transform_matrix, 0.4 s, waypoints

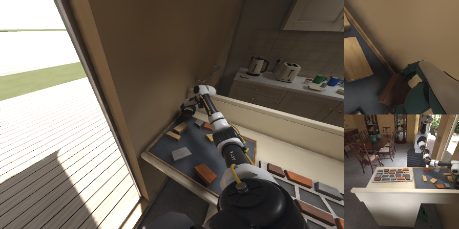R 537 -578 960, 11 -17 -98, 85 53 0, 57, tips 15 10 125, 23 83 125, 6 81 126, -10 41 58, -22 41 52. Base. Head -38 36. Camera 79 -60 1463, 62 -49 -61, -61 -79 2
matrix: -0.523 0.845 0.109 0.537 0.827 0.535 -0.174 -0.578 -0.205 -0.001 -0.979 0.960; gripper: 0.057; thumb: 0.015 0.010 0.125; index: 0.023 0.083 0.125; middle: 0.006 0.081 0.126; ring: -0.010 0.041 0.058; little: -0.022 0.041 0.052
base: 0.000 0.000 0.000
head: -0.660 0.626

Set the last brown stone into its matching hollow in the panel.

matrix: -0.069 0.998 0.006 0.503 0.976 0.069 -0.206 -0.581 -0.206 -0.008 -0.978 0.966; gripper: 0.042; thumb: 0.017 0.049 0.115; index: 0.022 0.063 0.122; middle: 0.006 0.062 0.120; ring: -0.011 0.042 0.057; little: -0.021 0.041 0.051
head: -0.658 0.626
